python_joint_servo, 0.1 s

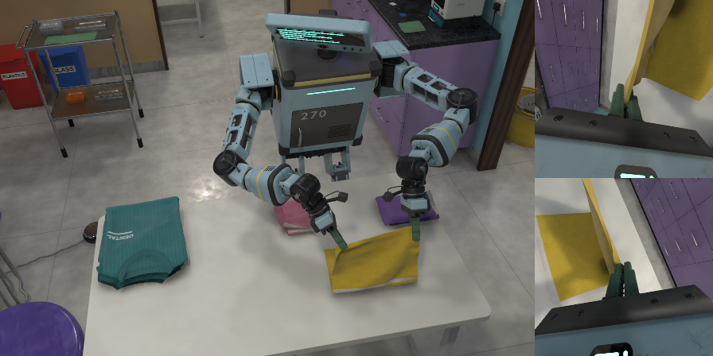R joints 82 27 -57 84 60 -64 -38, 648 -84 995, 48 45 -75, 87 -19 45, 4. L joints 114 27 -104 84 66 -60 -27, 658 138 996, 55 -4 -83, -83 6 -55, 3. Torso joints 468. Base. Camera 1656 -416 2172, -75 9 -65, 15 99 -5
right.servo_j([1.423, 0.465, -0.999, 1.472, 1.054, -1.125, -0.669])
right.gripper.move(0.004)
left.servo_j([1.984, 0.478, -1.822, 1.473, 1.147, -1.047, -0.480])
left.gripper.move(0.003)
torso.move(0.468)
base.move(0.000, 0.000, 0.000)

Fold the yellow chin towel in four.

right.servo_j([1.395, 0.498, -1.026, 1.596, 0.982, -1.146, -0.611])
right.gripper.move(0.000)
left.servo_j([1.979, 0.541, -1.835, 1.606, 1.060, -1.048, -0.394])
